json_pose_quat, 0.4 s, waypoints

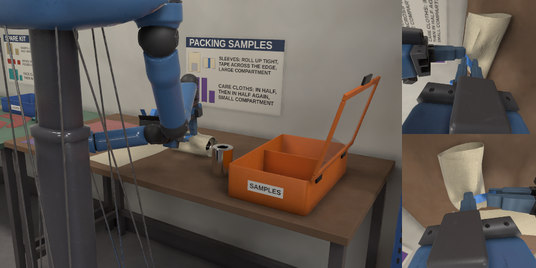R 560 -6 93, 14 0 -99, -99 0 -14, 0. L 507 -1 82, 96 0 -28, -28 0 -96, 14. Base. Camera -849 -977 560, 80 53 -27, 55 -83 0
{"right": {"position": [0.560, -0.006, 0.093], "rotation": [0.049, -0.706, 0.705, -0.050], "gripper": 0.000}, "left": {"position": [0.507, -0.001, 0.082], "rotation": [0.425, -0.566, 0.565, -0.425], "gripper": 0.014}, "base": [0.000, 0.000, 0.000]}

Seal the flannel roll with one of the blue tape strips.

{"right": {"position": [0.591, -0.007, 0.094], "rotation": [0.050, -0.706, 0.705, -0.051]}, "left": {"position": [0.535, -0.002, 0.093], "rotation": [0.439, -0.555, 0.554, -0.439]}}
